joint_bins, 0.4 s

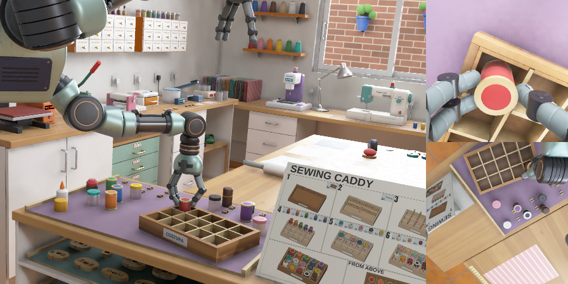R joints 108 -22 7 7 -113 -66, 625 3 1413, 0 0 -100, 0 100 0, 126, tips 0 -75 146, 12 74 147, -12 74 147. L joints 34 -10 55 -8 -90 133, 587 150 917, -1 0 -100, 61 -79 -1, 30, tips 0 25 145, 12 -23 146, -12 -23 146. Torso joints 882. Base. Camera -165 -1189 1436, 52 83 -21, 86 -51 7

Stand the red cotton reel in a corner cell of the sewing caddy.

128 128 128 128 128 128 255 128 128 128 128 128 128 128 128 128 128 128 127 128 128 128 78 128 134 129 128 122 129 128 122 129 128 128 128 128
